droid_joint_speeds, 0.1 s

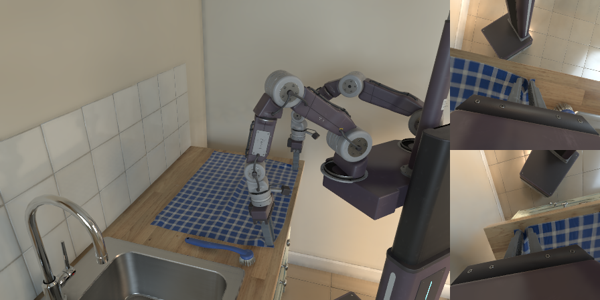R joints -29 63 72 -1 44 -15, 471 42 14, 1 -1 -100, -71 70 -1, 17. L joints 75 45 125 -18 22 -13, 96 437 16, -16 -16 -97, -70 71 0, 18. Torso joints 776. Camera -604 945 744, 81 -40 -43, -45 -89 -1

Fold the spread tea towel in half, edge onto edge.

[-0.01, 0.02, -0.05, -0.03, 0.04, 0.03, 0.90, -0.03, 0.02, -0.04, 0.02, 0.06, 0.00, 0.91, 0.000]
